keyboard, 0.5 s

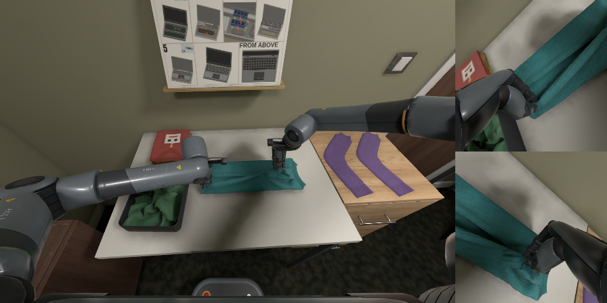R 204 569 421, 1 93 -37, -4 37 93, 0, tips 16 37 121, 23 45 123, 6 48 124, -13 47 121. L -80 593 357, 2 92 -38, 2 -38 -92, 0, tips 16 -37 124, 24 -51 125, 6 -50 125, -13 -48 121. Base. Head 0 49. Camera 640, 0 75 66, 100 0 0

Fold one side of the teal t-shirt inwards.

R> a1 f17 w10 k2 L> a1 f8 w4 k2
